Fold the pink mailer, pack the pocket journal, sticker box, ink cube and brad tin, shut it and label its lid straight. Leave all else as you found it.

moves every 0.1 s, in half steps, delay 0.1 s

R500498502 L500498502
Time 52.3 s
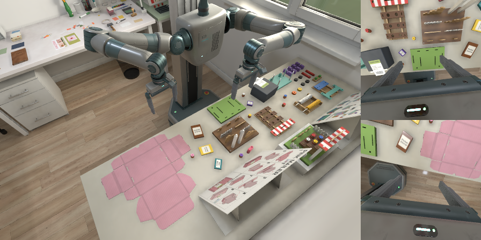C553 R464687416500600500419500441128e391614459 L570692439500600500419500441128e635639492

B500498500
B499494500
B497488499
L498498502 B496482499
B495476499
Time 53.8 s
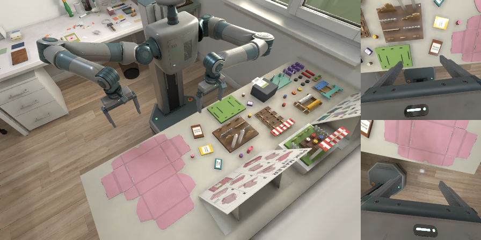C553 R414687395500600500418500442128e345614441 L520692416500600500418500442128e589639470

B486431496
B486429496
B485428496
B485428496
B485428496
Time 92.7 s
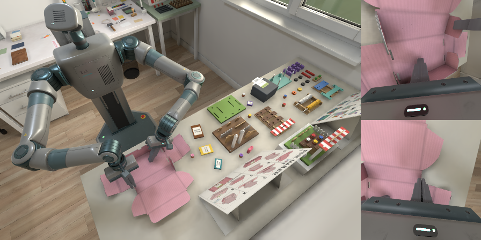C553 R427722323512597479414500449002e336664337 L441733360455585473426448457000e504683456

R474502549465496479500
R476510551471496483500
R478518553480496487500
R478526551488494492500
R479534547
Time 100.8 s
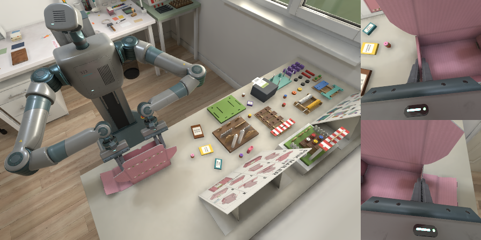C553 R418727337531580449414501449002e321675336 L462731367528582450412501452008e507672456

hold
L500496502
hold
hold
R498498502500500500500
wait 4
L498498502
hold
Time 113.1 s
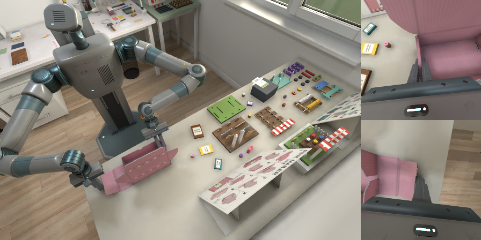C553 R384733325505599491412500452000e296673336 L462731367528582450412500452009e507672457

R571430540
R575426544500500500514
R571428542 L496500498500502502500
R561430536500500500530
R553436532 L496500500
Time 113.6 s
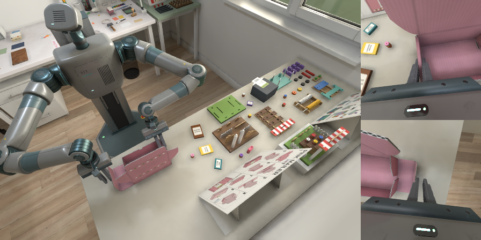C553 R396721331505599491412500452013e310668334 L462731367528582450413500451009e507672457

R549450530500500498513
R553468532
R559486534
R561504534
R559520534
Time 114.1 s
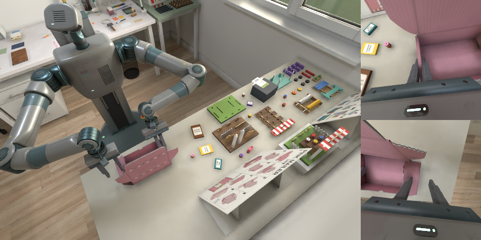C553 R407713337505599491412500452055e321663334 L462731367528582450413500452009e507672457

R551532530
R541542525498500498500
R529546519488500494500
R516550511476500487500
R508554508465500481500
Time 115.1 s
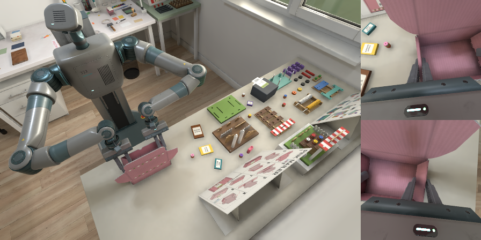C553 R418728343519592465412500452024e326673336 L462731367528582450412500452009e507672457

R490516498474500485490
R492514500486500492484
hold
R498510502
hold
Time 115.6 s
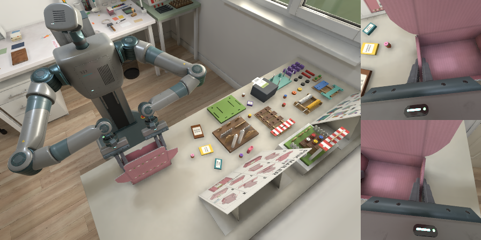C553 R416729342528582450412500452008e323676336 L462731367528582450412500452009e507672457

hold
hold
hold
hold
L498500500500500500523
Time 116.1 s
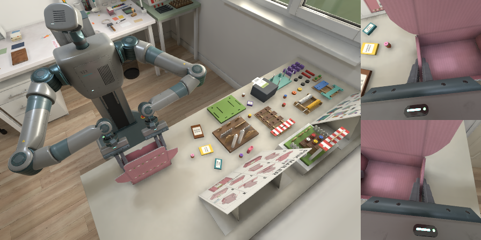C553 R416729342528582450412500452008e323676336 L462731367527582450412500452009e507672457

hold
hold
hold
L500496502
L498472506510500506500
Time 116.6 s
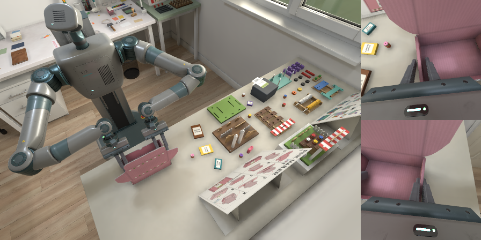C553 R416729342528582449412500452008e323676336 L462731367527582450412500452032e507672457

L494440512524500511500
L491408516537498519500
L485390520543498523491
L466394499537502527500
L437406468525504531486
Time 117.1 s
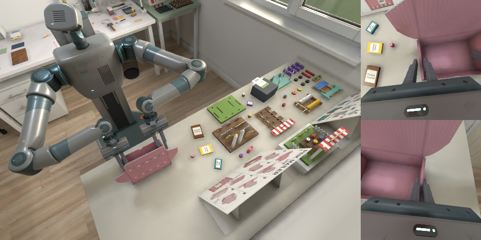C553 R416729342528582449412500452008e323676336 L461718370520592465413501451023e507662454

L410432435513508536500
L391456415503508538492
L383476406497508538500
L379490404495508536500
L379498406495508530500
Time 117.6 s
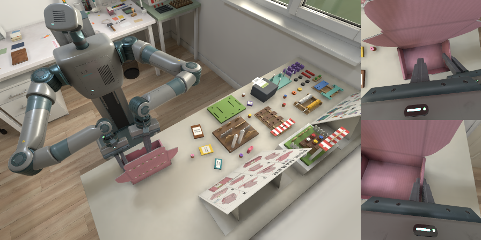C553 R416729342528582450412500452008e323676336 L443707356496596472412483455000e499656442

L377508408495506526500
L385522414495504520500
L398544425495502516500
L426558446
L459562469496500506500
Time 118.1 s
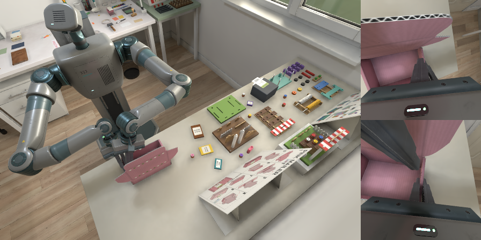C553 R416729342528582450412500452008e323676336 L420712339479593471415468459000e484664425

R498512502 L486560488
R498514502500500500507 L500556500
L504554504
L506558504
R498510500
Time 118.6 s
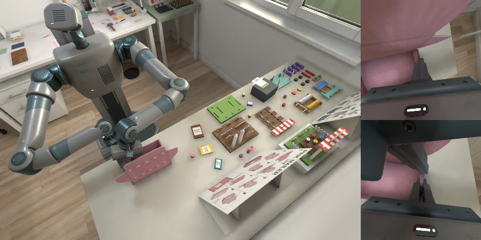C553 R416730342528581449412500452009e323677336 L418717337477592468415465460000e483668425

hold
hold
R496506500500500502515 L504552504504500496500
R496506500500500502509
R496504500
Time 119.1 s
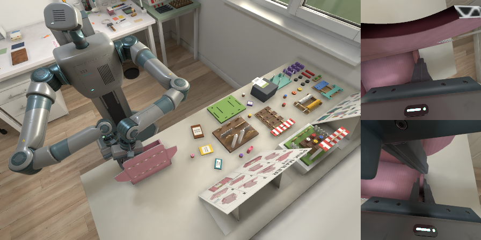C553 R416730342528582450412500452022e323677336 L418717337476592468416464460000e483669426

R500496498500500500500
hold
hold
hold
hold
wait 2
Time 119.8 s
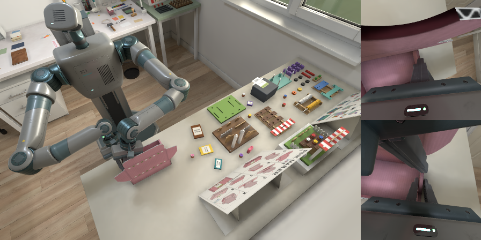C553 R415730342528582449412500452018e322677336 L418717337476592468416464460000e484669426

hold
hold
R502502496
R502504496
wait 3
R500500498500500500512 L500520502
R500492500504500502500 L500488502
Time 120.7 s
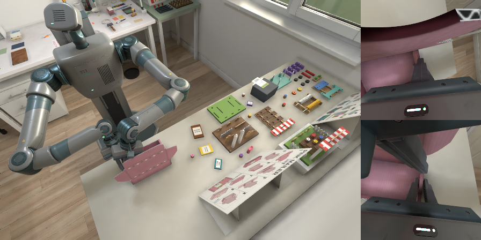C553 R416731342528582449412500452018e322677336 L418717337476592468416464460000e484669426

R496464506514500508500 L510452512506498492500
R492428514526500515500 L529420525506498488500
R489398522537500521500 L558414554505496480500
R487384528541500523509 L587436581509496474500
R471382533539504521500e504402492 L609466597513494470500
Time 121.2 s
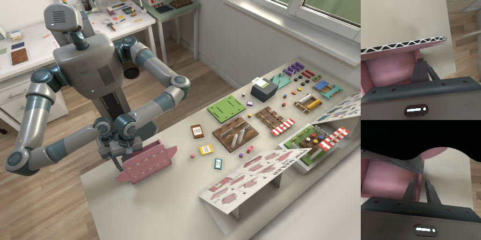C553 R415723343523588458412500452030e323671335 L421709339481594471414470458000e485661426

R451386542532508515526 L619482602515494468500
R426402560520518509500e470380497 L623486604515494468500
R408424581512526506526e462392499 L621484604515494468500
R399442595506532504500e462386505 L623478602511494474500
R399454599504534502500e466410507 L623470596509496482500
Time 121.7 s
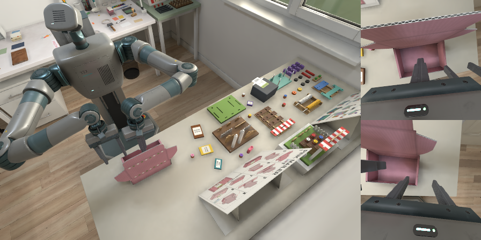C553 R405702352512596475409501458092e321650334 L443704358502598478412491453000e495652437

R424470574502526502500 L623466590
R453484545 L617464580
L586472559
L549484534
hold
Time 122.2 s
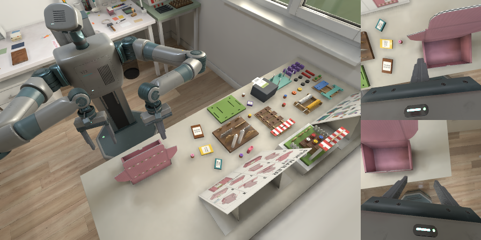C553 R392696364508596475404500472091e317638335 L466698375510598482413500451000e507647455

hold
hold
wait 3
L498498502
R498498506 L498496504
hold
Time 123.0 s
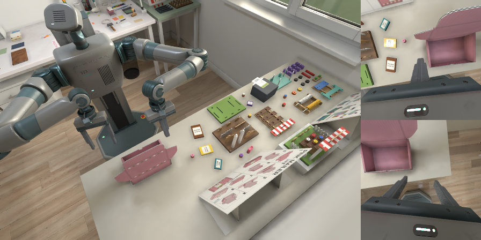C553 R392697365507597475404500473091e317638335 L468697376510598482413500451000e508647457

hold
L498498502
hold
hold
B502502500
B507511500
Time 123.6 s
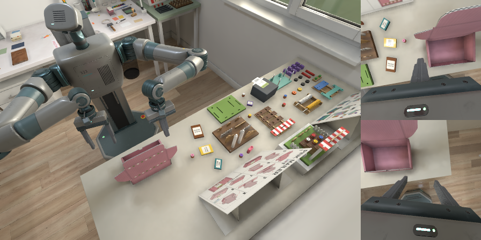C553 R392696365507597475404500473091e317638335 L468697376510598482413500451000e508647457

B515524499
B523536498
B529545498
B532550498
B533551498
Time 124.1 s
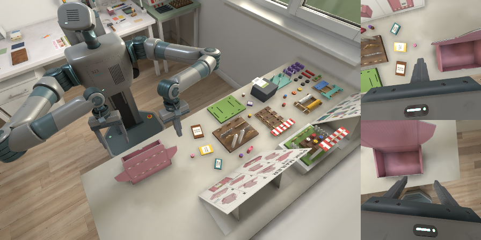C553 R411697365507597475404500473091e333638335 L487697376510598482412500452000e524647456

B531548498
B526541499
B519530499
B511518499
hold
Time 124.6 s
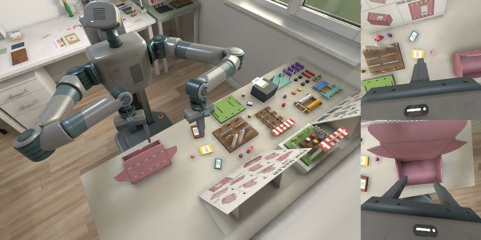C553 R436697365506597475404499474091e359638335 L512697375509598482412500452000e551647455

hold
hold
hold
hold
hold
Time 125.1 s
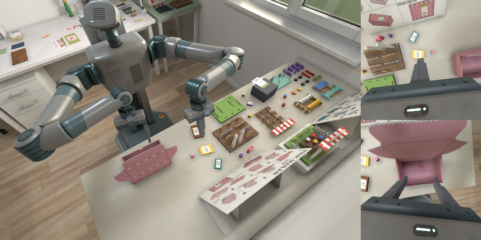C553 R435696365507597475403500474091e360638336 L511697375510598482412500452000e552647455

hold
hold
L509504482498476498519
L523510461498452498538
L532514443498434496500
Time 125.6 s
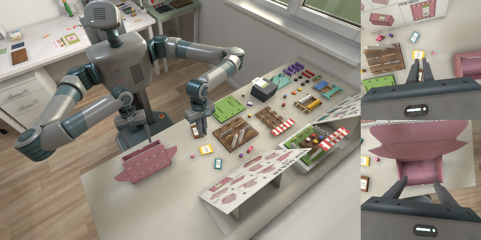C553 R435696365507597475404500474091e360638335 L512697374511598482415500448028e552647455

R506500504 L536516437498426496518
R537502527 L536518435496422494500
R574504552500502500497 L538520437496422494519
R606506575e643488522 L540528437496422494500
R623508584500504500500e655462537 L540542441496426494500
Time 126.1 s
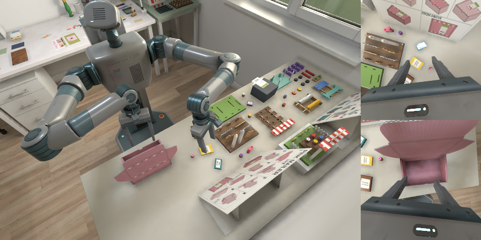C553 R441697369506597475403500474088e366638336 L519701361521597489450501414076e546647444

R627508588e654458547 L539570453496442496500
R625508588500502498496 L535592467496462496500
R625508588500502498500 L527580483
R627508588500502498500 L516550493498492498503
R627508588500502498500
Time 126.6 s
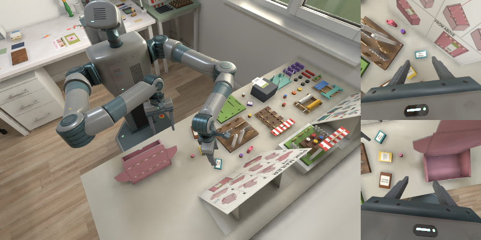C553 R468699387505597475403499476084e402632347 L526715353525597495480501402079e540654436

R627508588498502498497
R625508586498502498500
R625510586500504498500
R623518584
R616534576
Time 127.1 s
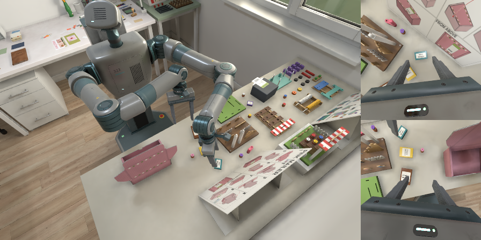C553 R493701403504597475402499479081e427633364 L527716353525597495480500402079e540655436

R590568549
R559594518500500496500
R528584497
R510554492
hold
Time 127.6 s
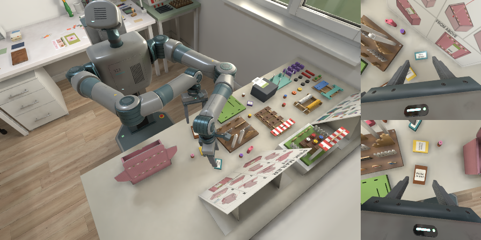C553 R505714409505597475402499479081e437641372 L527716353525597495480500402079e540655436

L498498502
hold
hold
hold
hold
R496496500
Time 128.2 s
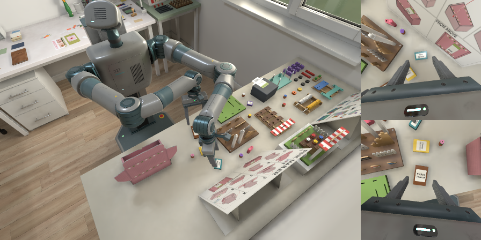C553 R506716408506597475402500479081e437643372 L527716353525597495480500402079e540655436

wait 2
R500526494498502500500 L504526498
R502554488 L510554498
R503580482 L516580495500502500500
R505586478500502500500 L520586495
R501572482 L516572497
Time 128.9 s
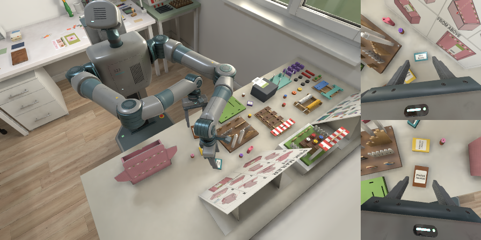C553 R506724406505596474402500480081e437648371 L528724353525597495480500402079e540660436

R502552486 L512550498
R498528494 L504528500
hold
hold
R498500500
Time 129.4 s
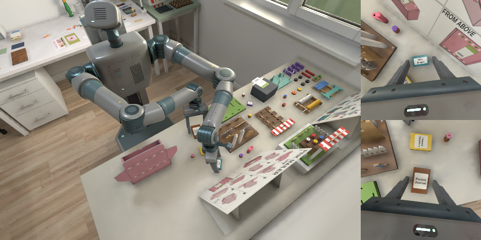C553 R507732404505597474402500481081e437652371 L531733352525597495479500402079e540664436

R498498500500500500464 L498498502500500500466
R498498500
hold
hold
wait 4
L498496500
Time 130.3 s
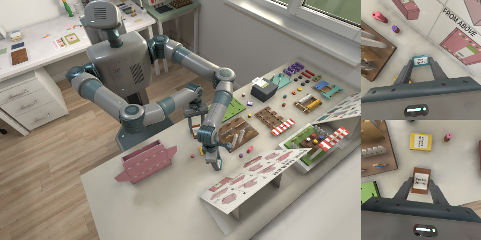C553 R507733404505597474402500481057e437653371 L531733352525597495479500402055e540664437

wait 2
R494452510
R491406518
R485364516500498500500
R474352505500496500500
R455362479500492500500
R433384456500488500500
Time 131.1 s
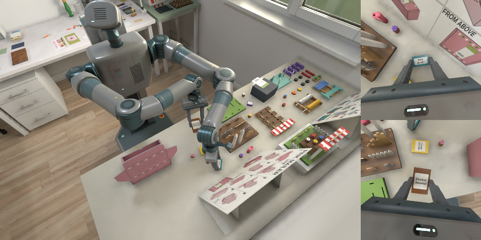C553 R505717406505597474402500480057e436642371 L531733352525597495479500402055e540664437

R410422433500482500500
R391456417500480502500
R381480410500480502500
R375492406500480502500
R373498406500484502500
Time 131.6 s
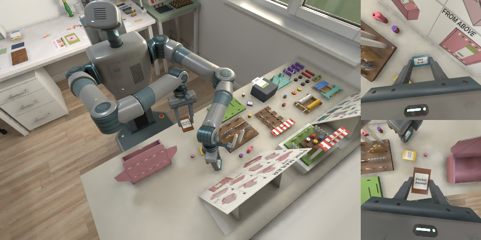C553 R489701394509596475405501469057e418633357 L531733352525597495479500402055e540664437

R371500404500486502500 L496490502
R371500404500490502500 L486454504
R371500404500490502500 L476412507
R371500406500492502500 L468376511500504500500
R371502408500492502500 L467362519500508500500
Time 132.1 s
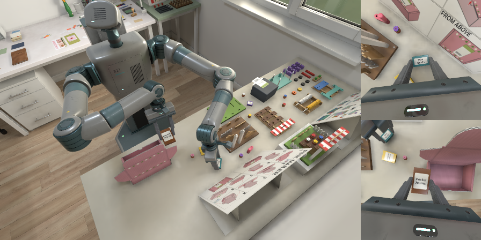C553 R465701375511596476408501460057e390635341 L529728353525597495479500402055e541661437

R373510408500492502500e333522469 L459366533500514500500
R375524410500490502500e333530479 L450380550500524500500
R379540412500490502500e334540487 L432412570500534500500
R385550420500492500500e344546497 L419444587502544500500
R416540441498494500500e390538501 L407472599502550500500e527464545
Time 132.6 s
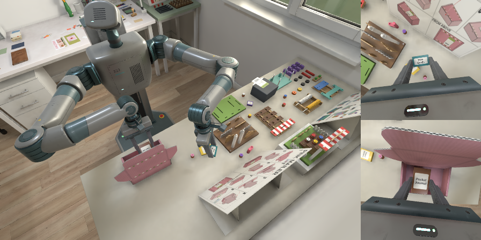C553 R441704357512597477411500454057e357639335 L521704359525596491468499405055e543649440

L401488605502554500500e525466543
R482508489 L397494609502556502500e523470541
L397500611502556502500
L397500609502556502500
L395498609504556502500
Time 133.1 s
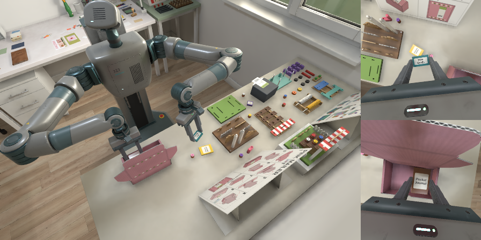C553 R430710350513596477412500452057e343644335 L502700378521596483438500422055e549643449

L393498609504556502500
L399498605504552502500
L426500578502540502500
L457500547
L481500521
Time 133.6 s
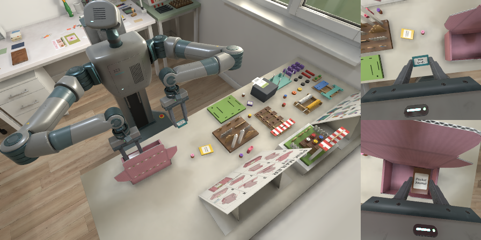C553 R430710350513596477412500452057e343644336 L484700397514596477415500448055e549642450

L492500508
hold
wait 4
R502498502 L500500502
hold
hold
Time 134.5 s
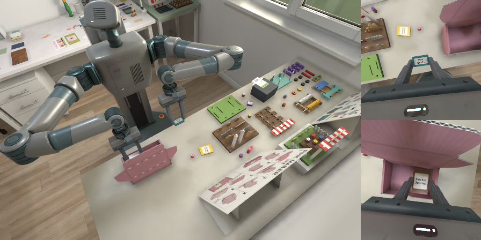C553 R430710350513596477412500452057e343644335 L481700400512597477412500452055e549642450

hold
hold
R504536498
R506576492502500500500
R506614492
R504622494
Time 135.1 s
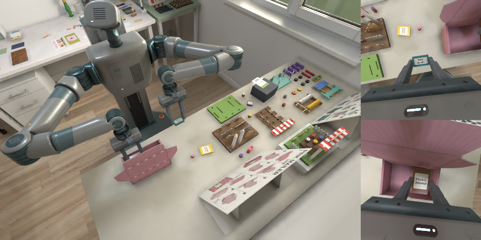C553 R431714349512597477412500452057e344646335 L481700400512597477412500452055e549642450

R502598498
R500566502
R500532502
hold
hold
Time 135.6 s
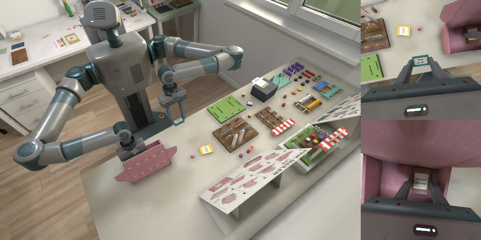C553 R432732348513597478412500452057e344658335 L481700400512597477412500452055e549642450

hold
hold
hold
R500500502500500500514
R500500502500500500509
hold
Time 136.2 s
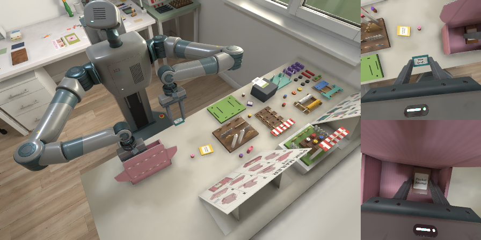C553 R432732348513597477412500452070e344658335 L481700400512597477412500452055e549642450

hold
R500472502
R498426504e500452500 Le500504500
R488386504
R468366509
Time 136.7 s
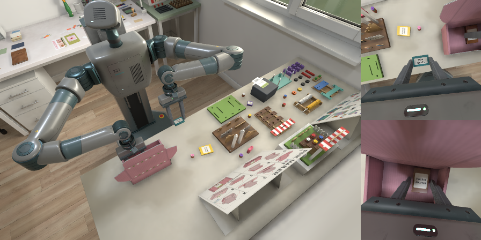C553 R432727348513597477412500452066e344656335 L481700400512597477412500452055e549642450

R436378506
R400408499
R370438490 L485502480
R352458487e342488551 L460510441
R345466485 L437518404500500498500e437510406
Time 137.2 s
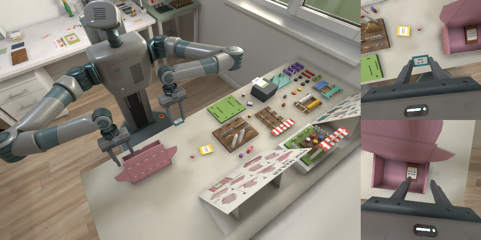C553 R413707348513596477412500452066e323644340 L480701397512597477412500452055e548643448

R343470483 L422524380e421510390
R343470483502502502500 L418526373
R345470485 L418526371
R372474490 L418526371
R416484495500500502500 L418526369
